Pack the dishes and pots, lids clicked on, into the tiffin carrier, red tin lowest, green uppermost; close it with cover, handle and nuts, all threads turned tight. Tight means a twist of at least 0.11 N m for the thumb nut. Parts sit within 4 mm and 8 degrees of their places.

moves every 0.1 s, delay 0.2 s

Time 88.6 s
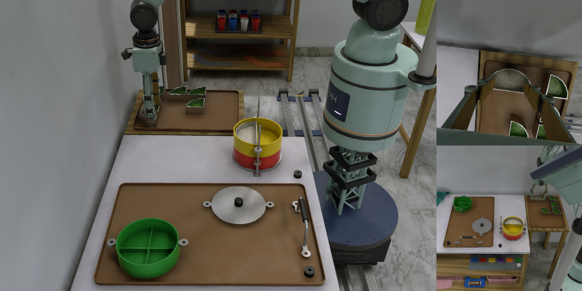C537 R440706587500600500504500600090e506523596

R526473481500474500500
R532479477500469499500
R532483476500468499500
R531487474500468499500
R531487474500468499500
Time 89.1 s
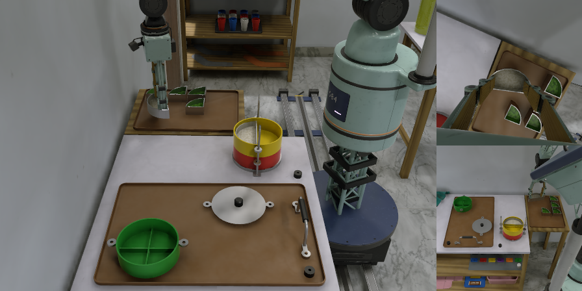C537 R451692578499600500465500594090e519510590

R530487474500469499500
R530488473500469498500
R531487473500468498500
R529487473500468498500
R530487473499468498500
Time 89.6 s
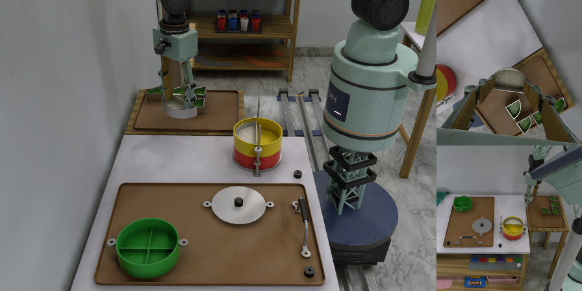C537 R466686566499600500422499563090e528503583

R530487473499469499500
R531487474499469499500
R531487474500469498500
R531488475500468498500
R532488476499468498500
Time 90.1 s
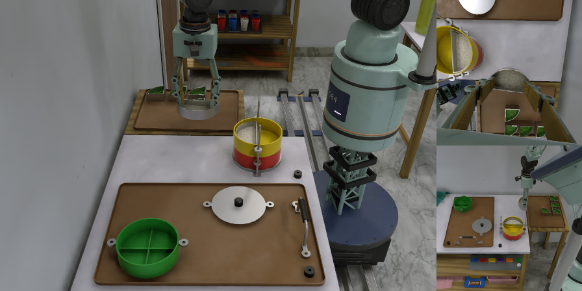C537 R482679551499600500400499508090e541495575

R533488478499469499500
R533489479499469499500
R535489480499469498500
R536489482499469498500
R536489483499469498500
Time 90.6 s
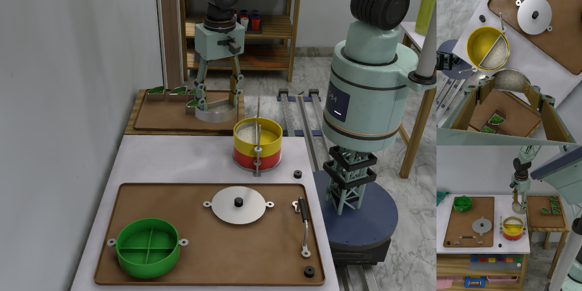C537 R501673537499600501417499445090e557487568

R537490486500468499500
R537494488500468499500
R539500490500469498500
R535511493499472498500
R530521496499477498500
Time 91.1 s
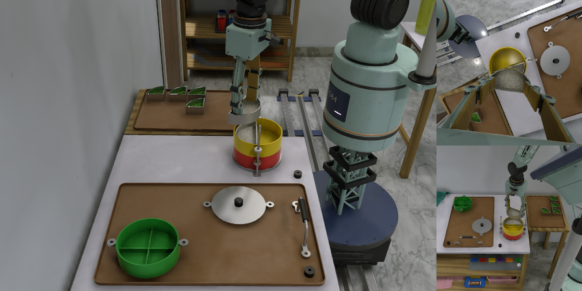C537 R521668530498600501462500407090e571482565

R520523498500485498500
R511519499500492498500
R504512500
R501506500499499499500
R500502500
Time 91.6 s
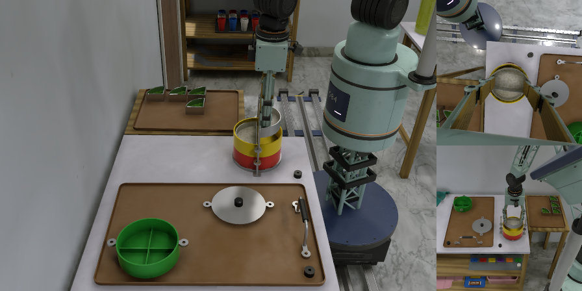C537 R533678528499600501493501400090e568485558

hold
hold
hold
hold
hold
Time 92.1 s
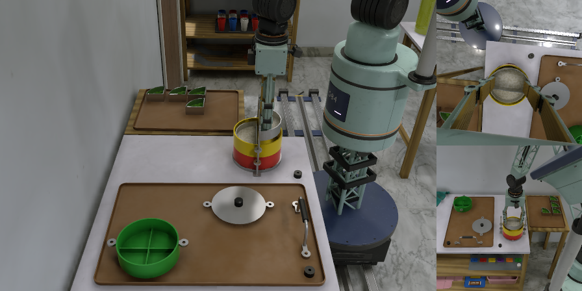C537 R533679528500600500494500400090e568486558

hold
R500502500
R500506500
R500511500
R500513500
R501514501
R502514500
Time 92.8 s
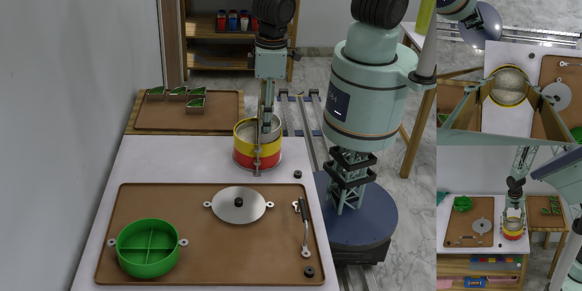C537 R533682528500600500494500400090e566487556

R502515500
R501515500
R499513500
R499510500
R499504500
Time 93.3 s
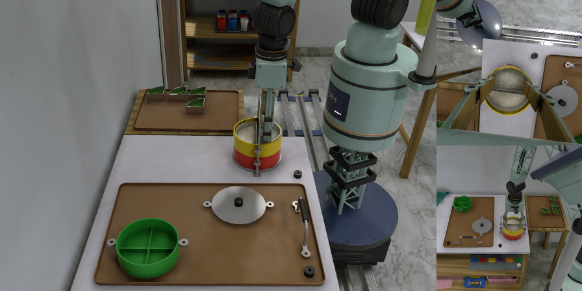C537 R533691528500600500494500400090e559493550

hold
hold
R500500500
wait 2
R500500500500500500490
R500500500500500500490
R500500500500500500490
R500500500500500500490
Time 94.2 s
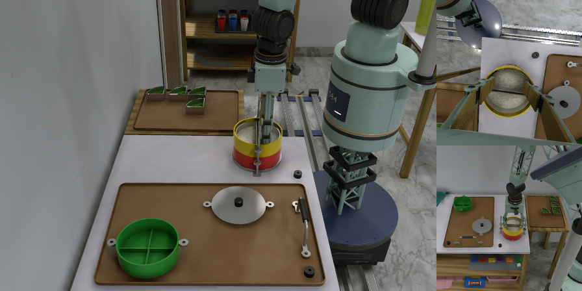C537 R533693528500600500494500400090e558494549

R500500500500500500493
hold
hold
hold
hold
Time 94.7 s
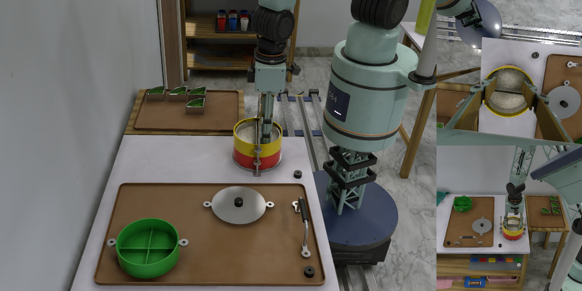C537 R533692528500600500494500400074e558494549

hold
R500488500
R497475500
R484466499500501500500
R469469497
R457481492
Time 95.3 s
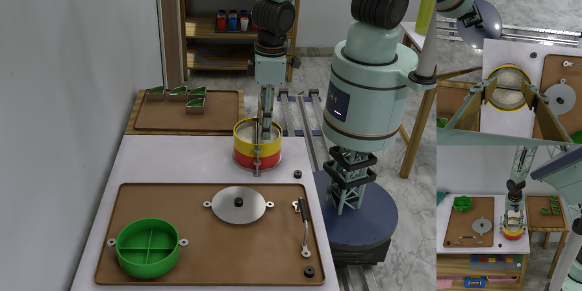C537 R531683528499600500493500400074e563489556

R452493485
R451500475500501500500
R455501469500501501540
R460501463500501502540
R464504459500501502540
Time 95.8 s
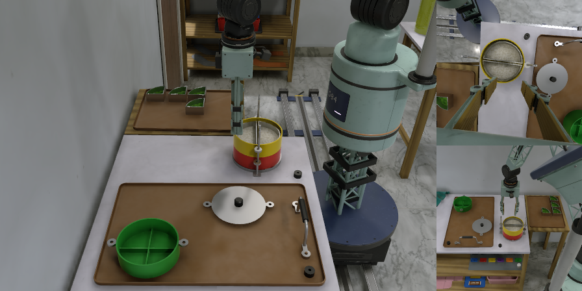C537 R507678518502600500492500400074e555493556

R467505456500501501540
R469507455499501502540
R472509453498501502540
R475508452498501502540
R475508451498500502540
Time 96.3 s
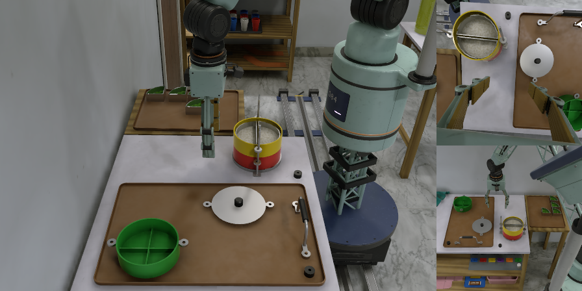C537 R490680495502600501490502401126e547505543

R477508450498500502528
R477508451498501501500
R477509451
R477509450
R478508450498501502500
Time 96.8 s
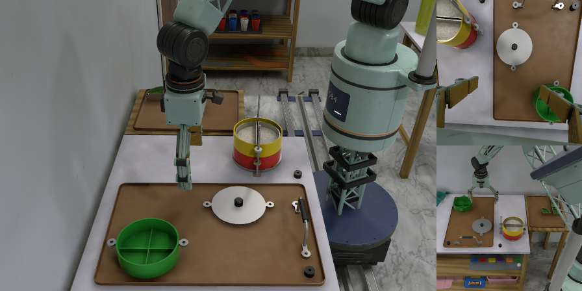C537 R477684469502600502489502401168e540521528

R477508450
R476509451
R474509452498501502500
R474510453
R475514458
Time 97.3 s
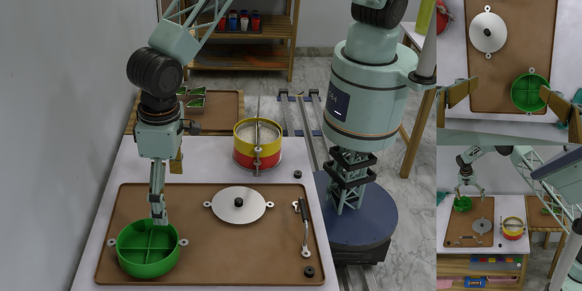C537 R464688444502600502487502401168e534542514

R478519466
R485520479
R493519490
R497513497
R499507499498501501500
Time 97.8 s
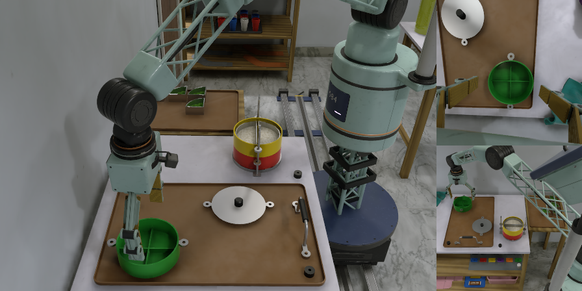C537 R455695429501600502487502401168e529560505

hold
hold
hold
hold
hold
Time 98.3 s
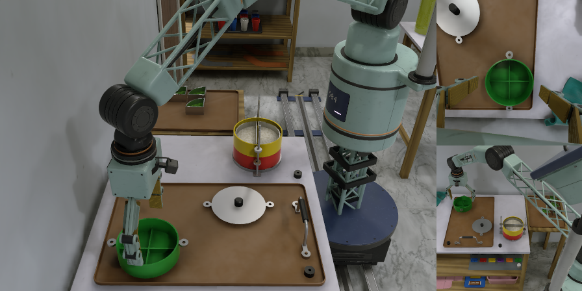C537 R455698429500600500486500401168e528562505

R499511500
R499522500
R499527500
R500520500
R500509500
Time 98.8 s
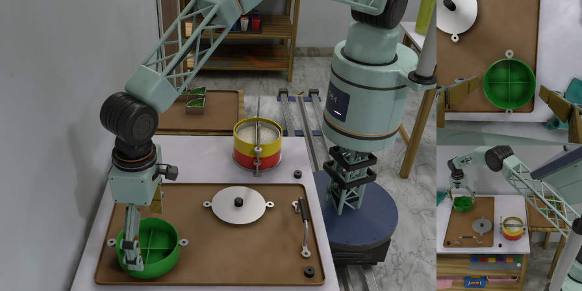C537 R455705429501600501486501401168e527566504

hold
hold
R500500500
hold
R500500500500500500470
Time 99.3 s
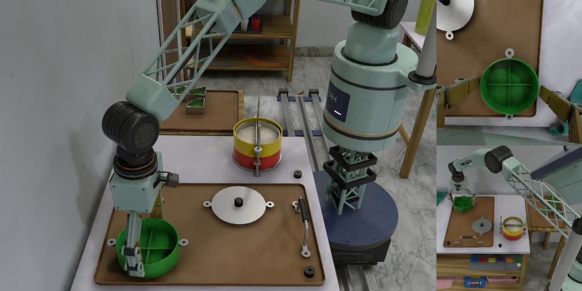C537 R455708429500600500486500401168e526567504

hold
hold
hold
hold
hold
hold
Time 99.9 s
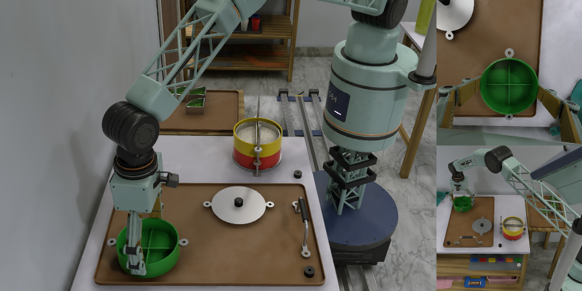C537 R455708429500600500486500401148e526567504

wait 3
R501489501
R503477504500502500500
R511468516500507500500
R519469529500512500500
R524475539500516499500
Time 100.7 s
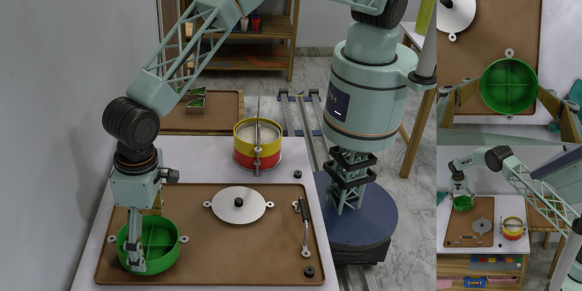C537 R456702430500600500483500401148e529558506

R524481543501518498500
R523487545502518498500
R523487546503518498500
R522485546503518498500
R521486546502518498500
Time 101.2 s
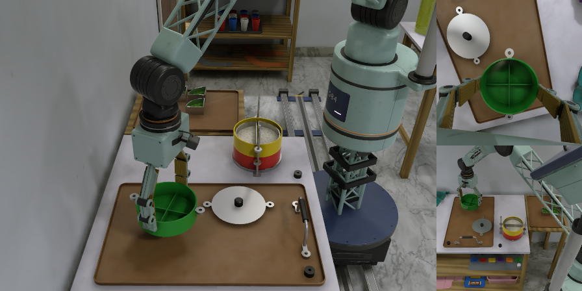C537 R468691452498600498454497411148e536532520

R521486546502518498500
R521486546502518498500
R520486547502518498500
R520486546502518498500
R521486546502518498500
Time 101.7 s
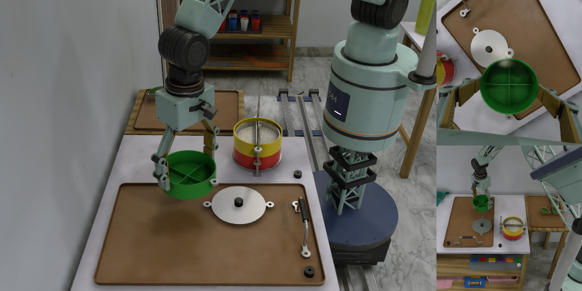C537 R479684476498600498427497432148e543513535

R522487546502518498500
R523487545502518498500
R525487544502518498500
R527486543502518498500
R528487541502518498500
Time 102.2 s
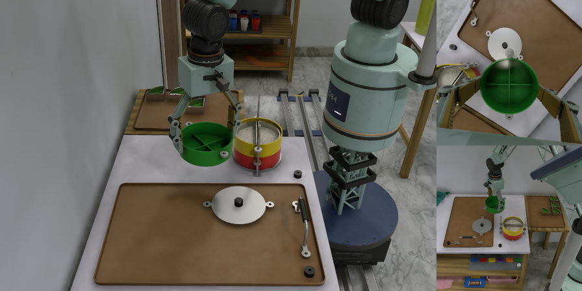C537 R491677501498600498408498460148e551498550

R531487539502518498500
R534487536502518498500
R539486531502517498500
R542488526502517498500
R542494517502516498500
